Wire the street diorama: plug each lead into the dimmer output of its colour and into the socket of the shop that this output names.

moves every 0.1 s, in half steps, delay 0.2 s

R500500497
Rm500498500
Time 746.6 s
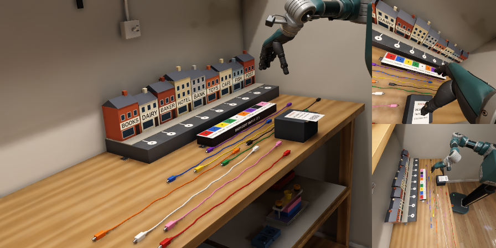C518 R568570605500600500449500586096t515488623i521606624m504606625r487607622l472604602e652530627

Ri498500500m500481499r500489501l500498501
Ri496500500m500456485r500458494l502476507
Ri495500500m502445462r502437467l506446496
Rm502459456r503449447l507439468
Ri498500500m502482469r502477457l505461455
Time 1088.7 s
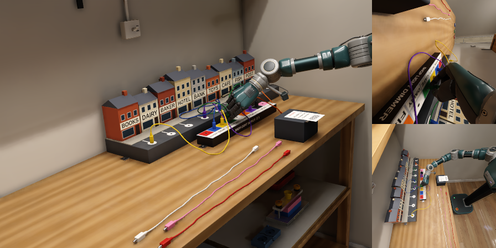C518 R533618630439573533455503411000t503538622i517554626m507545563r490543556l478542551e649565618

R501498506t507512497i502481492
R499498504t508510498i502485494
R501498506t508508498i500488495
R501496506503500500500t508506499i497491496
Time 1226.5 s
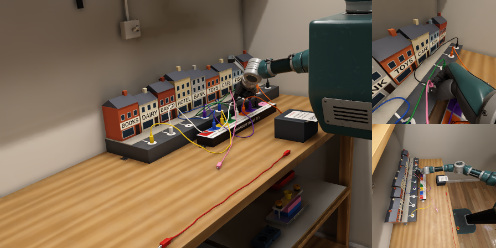C518 R541614672448581527545498590000t513537624i516557627m507545563r490543556l478542551e609557574

Rt505529487i506469485
Rt506535484i507464481r499500500l501499501
R501496496t507538481i508460478
R500498497t507538480i508460476m500499501r500499501
Rt506528487i506470485m500500502r500498502l500499501
Rt503506496i501492495m500499507r501496504l501499503
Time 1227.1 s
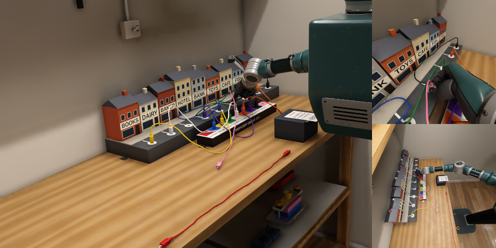C518 R541613672448581528545498590000t513538625i516557627m507546562r490544555l478542551e609557574

R501498496t502491500i499508499m500497508r500499506l501498507
Rt502489500i499511499m500499508r500498505l501499505
Rt503489500i499512499m500500505r500500503
Rt501494500i499506500m500500502r500500502l500500502
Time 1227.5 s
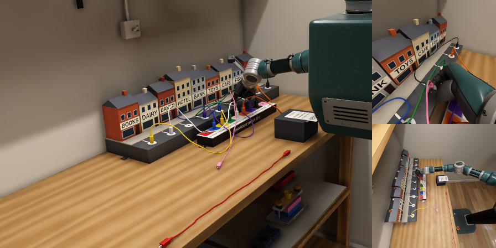C518 R540614672448581528545498590004t514533624i516560625m507543570r490541561l479540555e608557574

Rt500499500i500501500m500500502r500500502
R504496495r500500502l500500502
R513478489r500500502
R523456482500496500500t500502500i500498500r500500502
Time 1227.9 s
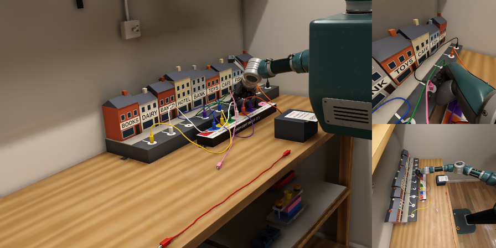C518 R541613672448581528545498590016t515525624i515568625m507543574r490540564l479539558e608557574

R521444478500484500500t501509498i501493498m500500499r500500501
R510442475499472502500t500501500i500499500m499500500r500500501
R499446467498464503500t501509498i501492498m500500499r500500499
R493450458498462503500t502518494i503482494m500500497r500500497l500500498e548470498
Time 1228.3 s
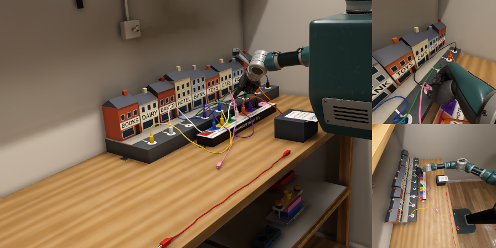C518 R544605669446581524538498592008t516530623i516564624m507543574r490540566l479540559e617554574

R491458444498460503500t499497501i499503501m500500501r500500501l500499501
R491464431498460503500
R488474417496460505500r500500502
R484480409496460505500
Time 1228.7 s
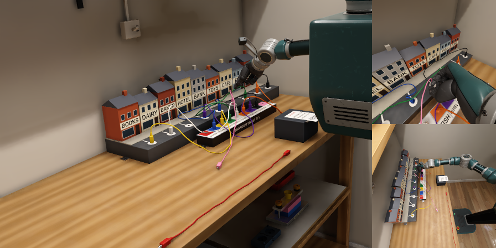C518 R542596659440580507512500599000t516536622i516558623m506543573r490540565l478539559e628548574

R483488401498460503500i500501500
R482492395498462503500
R481498390498462503500
R479502389496462505500
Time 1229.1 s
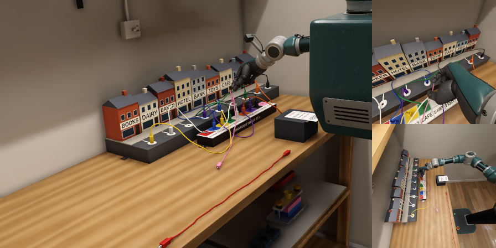C518 R539592641439578489484502599012t515528624i515566625m506544575r490540566l478539560e638545572

R479508389496462505500
R481512390498464503500
R481518390496464502500
R478520390496464502500
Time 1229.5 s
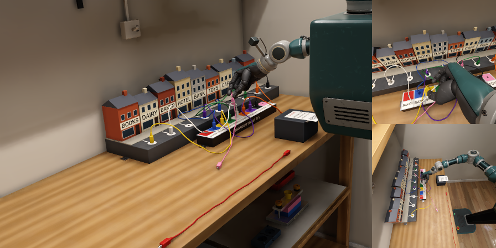C518 R535593618442576471458502591012t515528624i515566625m506544575r490540566l478539560e645544569

R477526392498464503500e497504500
R479528393498462503500
R479532396498462503500
R481538397498462503500
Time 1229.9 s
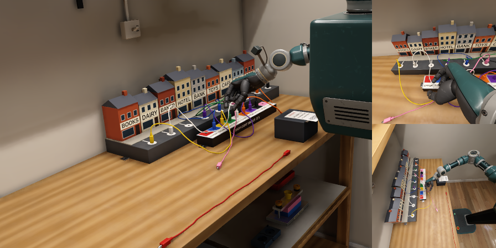C518 R530598595450575456437503577012t515528624i515566625m506544575r490540566l478539560e646544569

R480540404498460503500
R480542412498460503500
R484546424498460503500
R487550433498462503500
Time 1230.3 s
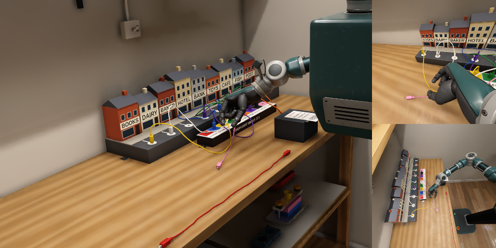C518 R526606575463573442418502556012t515528624i515566625m506544575r490540566l478539560e643549569

R489550450499462504500
R490548463499466504500
R492540477498472503500
R495530484499480502500
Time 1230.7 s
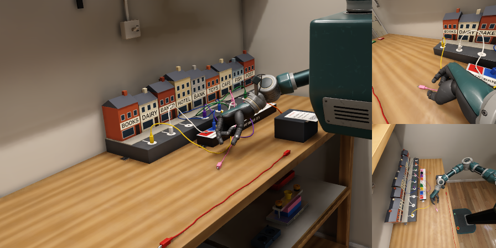C518 R524617562478571433405501532012t515528624i515566625m506544575r490540566l478539560e636559569

R499514492
hold
hold
hold
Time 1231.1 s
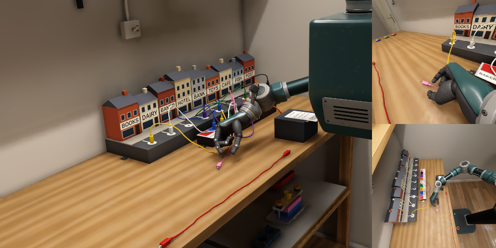C518 R523622560485570430402500521012t515528624i515566625m506544575r490540566l478539560e630565568

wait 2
R500498497500498500500
R500500497
hold
R501500498
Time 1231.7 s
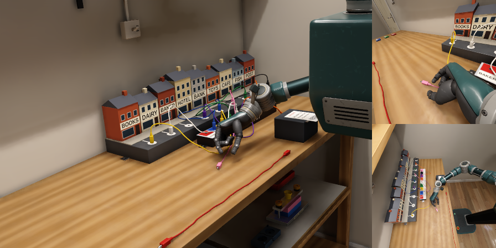C518 R523622560486570430402500520012t515528624i515566625m506544575r490540566l478539560e630565568

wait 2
R501486496507506497500e510478507
R501472491515510493500
R501460488523514492500
R502458484527516490500
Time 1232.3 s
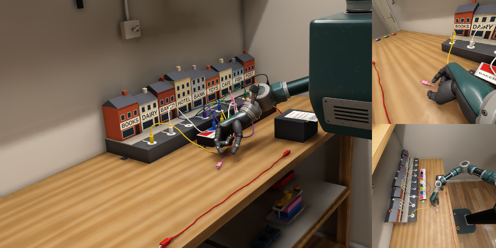C518 R524622560485571431402501521012t515528624i515566625m506544575r490540566l478539560e630564569

R502460480531518488500
R502466477531520488500
R503478475531520488500
R502492477531520488500
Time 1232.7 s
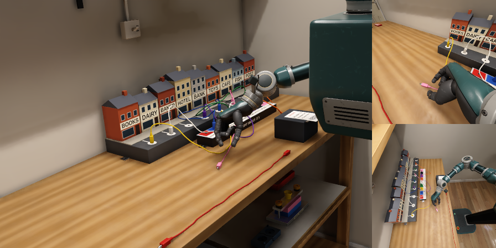C518 R524614558484584447405503532012t515528624i515566625m506544575r490540566l478539560e635553571

R500506480531520488500
R497514483527520490500
R497516488521516491500
R497514490516510495500
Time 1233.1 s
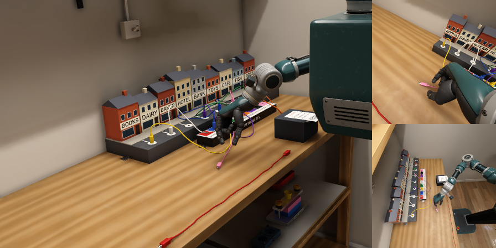C518 R524612555486594469411502546012t515528624i515566625m506544575r490540566l478539560e634552572

R499510494
hold
R501500498
hold
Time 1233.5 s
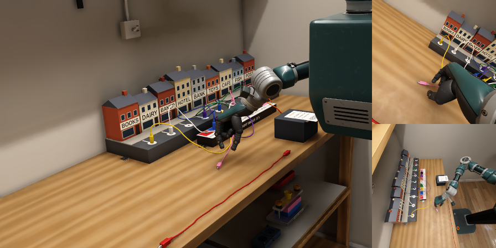C518 R524615553488598481415500553012t515528624i515566625m506544575r490540566l478539560e630555572

hold
R500490500496496502500
R500480503486492505500
R502478511479488509500
R503484517473484510500
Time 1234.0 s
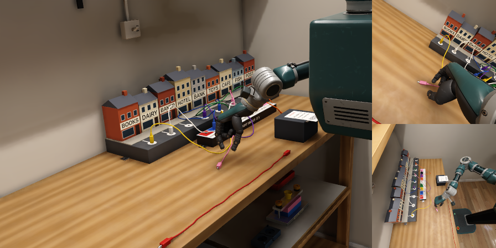C518 R524615553488597480415500552012t515528624i515566625m506544575r490540566l478539560e630555572

R501496523472482512500
R498508526469482512500
R497522525469484512500
R496530522471484513500
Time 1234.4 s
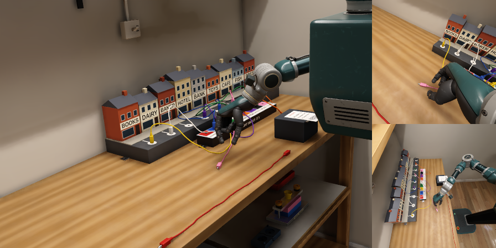C518 R524612556485591462409503542012t515528624i515566625m506543575r490540566l478539560e635551572

R497534515471484513500
R497534508473484513500
R497530498480486510500
R497522493485490507500
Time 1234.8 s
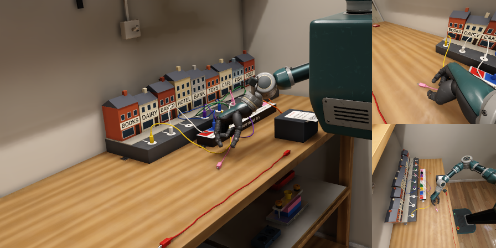C518 R523617561483579442405502531012t515528624i515566625m506544575r490540566l478539560e633555571

R499510494492496504500
R501502496
hold
hold
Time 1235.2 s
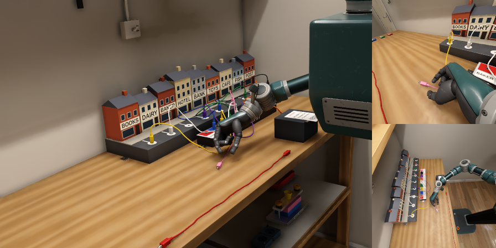C518 R523622561483571432403500524012t515528624i515566625m506544575r490540566l478539560e630562569

hold
R501486496507502497500e503480507
R500472493515506493500
R501460488521510491500
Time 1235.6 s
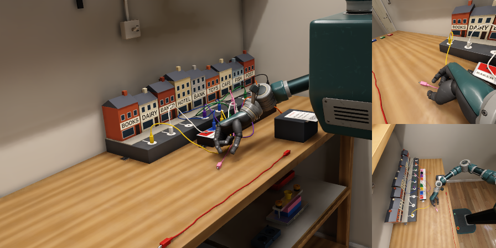C518 R523622561483571432403500524012t515528624i515566625m506544575r490540566l478539560e630562569

R503458482525512489500
R504460478528514488500
R503468475530514490500
R502480474531514488500
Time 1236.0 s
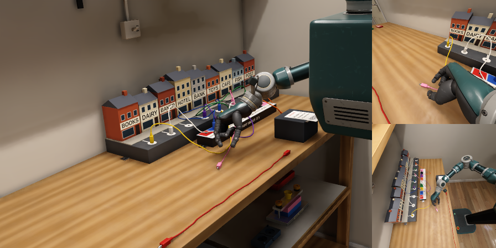C518 R523614559484582445405502531012t515528624i515566625m506543575r490540566l478539560e633553572

R500492476531514488500
R500506480530514490500
R499514482526514492500
R498518486520512492500
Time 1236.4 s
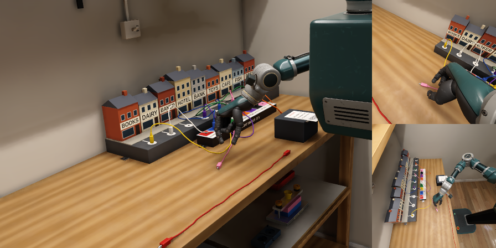C518 R524612555487593466409502541012t515528624i515566625m506543575r490540566l478539560e633548573

R499516492516508495500
hold
R501502496
hold
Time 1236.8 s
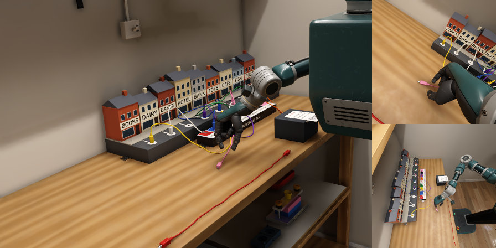C518 R524615554489597480412500548012t515528624i515566625m506544575r490540566l478539560e630551573

hold
hold
R500490500494496501500
R500480503486494505500
R502478511480492508500
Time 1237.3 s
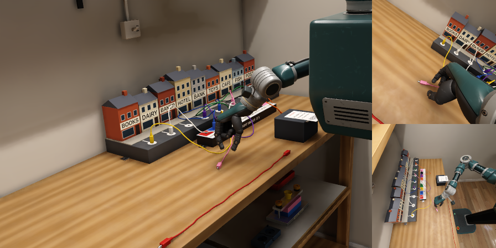C518 R524615553489597479412501548012t515528624i515566625m506544575r490540566l478539560e630552573

R503484517473488510500e520474500
R502496521470486510500
R501508526471486513500
R500522524471486513500
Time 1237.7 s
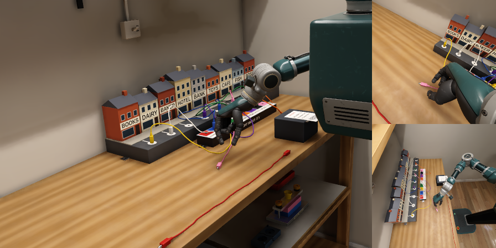C518 R524612556486592463409503541012t515528624i515566625m506543575r490540566l478539560e633548573

R499530522469488512500
R496534512472488512500
R496536505475488511500
R497528498479490509500
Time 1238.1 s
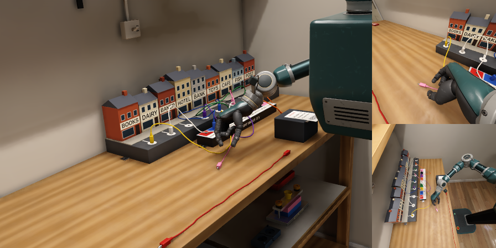C518 R524616561483581443405502532012t515528624i515566625m506543575r490540566l478539560e633550572

R497520493485492507500
R497510493492496504500
hold
hold
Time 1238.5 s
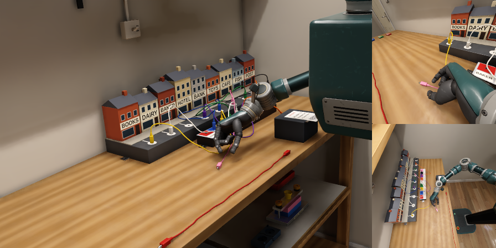C518 R523622560483571432403500525012t515528624i515566625m506544575r490540566l478539560e630558571

R502498497
hold
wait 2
R501488496507504497500
R500474493514508495500
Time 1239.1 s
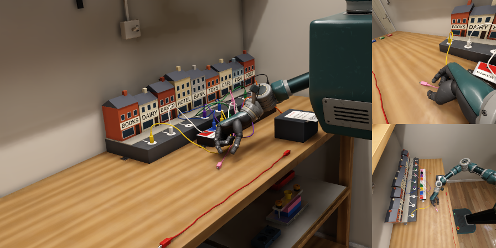C518 R523622560482571431403500525012t515528624i515566625m506543575r490540566l478539560e630559571

R501460488521512491500
R505458484525514489500
R504460481527518487500
R505470476527518487500e507450507
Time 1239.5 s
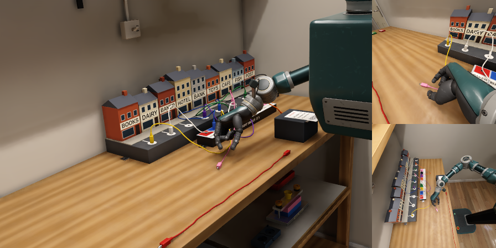C518 R523617559482578441405502531012t515528624i515566625m506544575r490540566l478539560e632554572

R503482475528518488500
R504494478528518488500
R501506481527518490500
R499514484524516490500
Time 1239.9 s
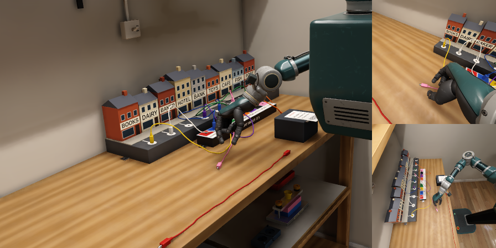C518 R524612556483590459410502543012t515528624i515566625m506543575r490540566l478539560e634544573

R497518488520512492500
R497516490514510495500
R499508494507506497500
hold
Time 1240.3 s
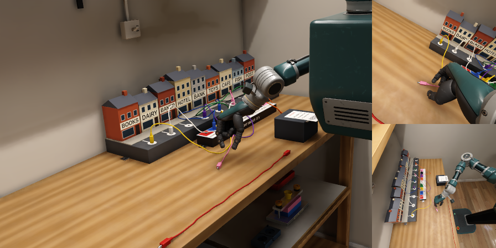C518 R524615554486596476415501553012t515528624i515566625m506543575r490540566l478539560e631547574

hold
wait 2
R500490500496496502500
R500482503489492505500
R501480508481486509500
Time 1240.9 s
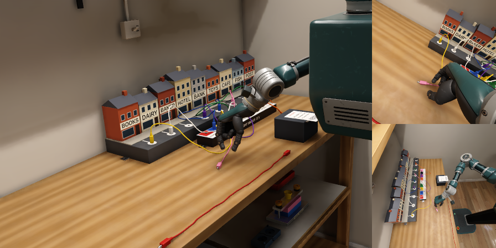C518 R524616554486596477416500554012t515528624i515566625m506543575r490540566l478539560e629548574

R501484513476484510500
R500494520475484511500
R498504523475484511500
R500518524475484511500
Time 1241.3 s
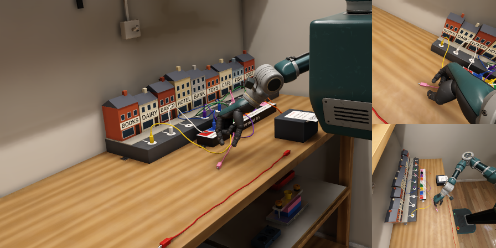C518 R524612555484592465412502547012t515528624i515566625m506543575r490540566l478539560e633545573

R496526522473484513500
R497534515473484513500
R495534506476484512500
R497530498480486510500
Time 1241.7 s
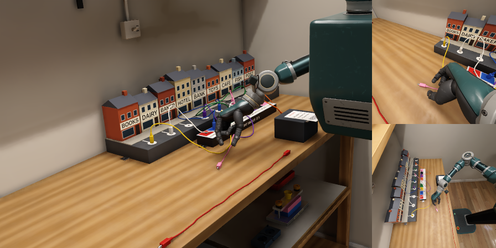C518 R524615560482583447407502536012t515528624i515566625m506543575r490540566l478539560e633546573

R497522493484490508500
R499512494491494506500
hold
R500498497
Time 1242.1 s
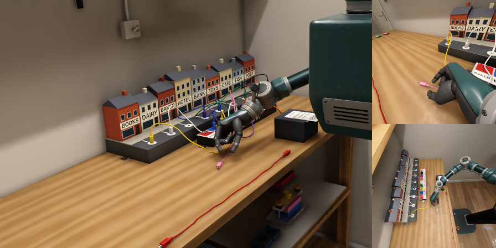C518 R523621561482572433404500527012t515528624i515566625m506543575r490540566l478539560e630556572

hold
hold
R499500492508504496500
R496498485515508493500
R492496480523514489500
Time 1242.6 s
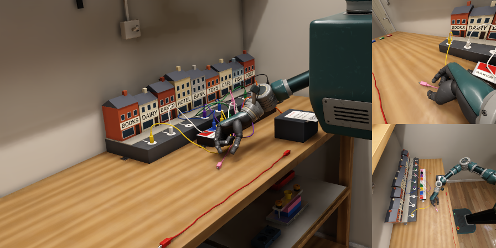C518 R523622561482571432403499525012t515528624i515566625m506543575r490540566l478539560e629557572

R491498479525516489500
R491496479524516490500
R495496479521514491500
R495496479519512491500e484468508
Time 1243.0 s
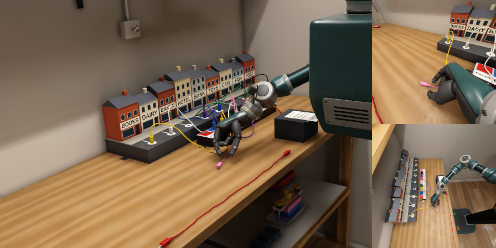C518 R522622558481581444406502534012t515528624i515566625m506543575r490540566l478539560e629550574

R494500478521512491500e488494503
R491502479524514490500e490524497
R490506480524516490500e491536496
R491512486519514494500
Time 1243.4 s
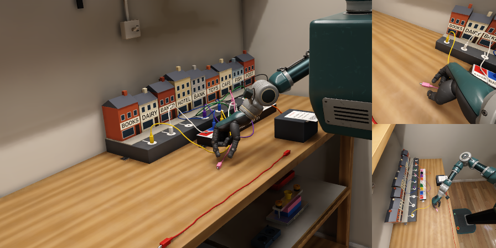C518 R520622555483589458409502542012t515528624i515566625m506543575r490540566l478539560e626544575

R491518489512508497500
R494524491
R497520493
hold
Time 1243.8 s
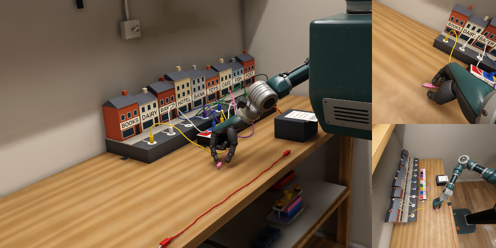C518 R518625552484595472414500550012t515528624i515566625m506543575r490540566l478539560e623551575

hold
Rt501502500
Rt500506500i500496500
hold
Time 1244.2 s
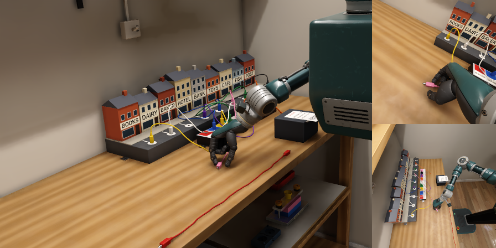C518 R518627552484595472414500550012t515528624i515566625m506543575r490540566l478539560e622552574

Rt500505500i500496500
Rt500505500i500495500
Rt500505500
Rt500505500i501495500
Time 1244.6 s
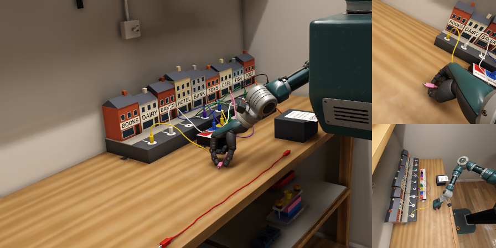C518 R518627552484595472414500550005t515533625i515563625m506543575r490540566l478539560e622552574

Rt500503499i500497499m500500499l501500499
Rt500505498i501494498m500500497r500500497l501501498
Rl501500497
Rt500508498i501492498m500500497r500500497
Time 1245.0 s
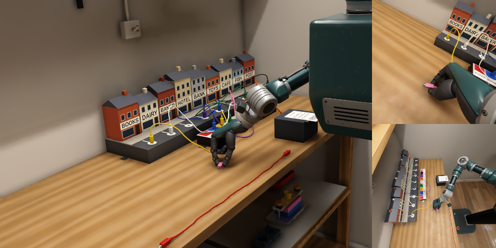C518 R518627552484595472414500550001t515536625i516560626m506543574r490540566l479539560e622552574

Ri501493498m500500497r500500497l500500497
Rm500500497r500500497
hold
Rt501507498m500500497r500501498l500501498
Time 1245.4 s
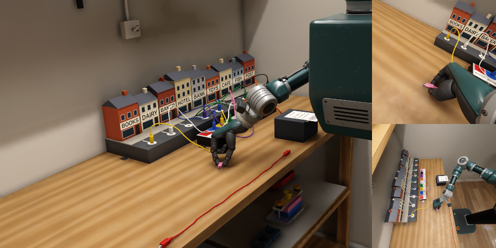C518 R518627552484595472414500550000t515536625i516559626m506544571r490540563l479539557e622552574

hold
hold
Rt501510497i502490497r499501499
Rt502519493i503481493
